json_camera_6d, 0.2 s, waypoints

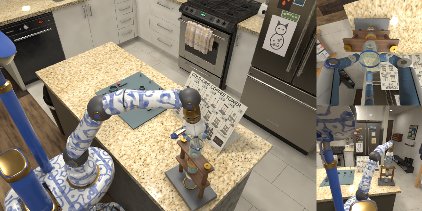R 157 145 1025, 20 67 72, -2 -73 69, 53, tips 0 -34 146, 30 17 146, -30 18 147. Base. Camera 1163, 0 -73 -68
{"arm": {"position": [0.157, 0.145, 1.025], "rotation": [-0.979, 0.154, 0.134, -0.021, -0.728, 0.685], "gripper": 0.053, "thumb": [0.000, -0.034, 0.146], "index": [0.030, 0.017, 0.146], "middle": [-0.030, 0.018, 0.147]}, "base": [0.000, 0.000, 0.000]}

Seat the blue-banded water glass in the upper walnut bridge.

{"arm": {"position": [0.156, 0.149, 1.029], "rotation": [-0.979, 0.155, 0.134, -0.021, -0.728, 0.686], "gripper": 0.038, "thumb": [0.000, -0.024, 0.144], "index": [0.016, 0.011, 0.142], "middle": [-0.015, 0.010, 0.142]}, "base": [0.000, 0.000, 0.000]}
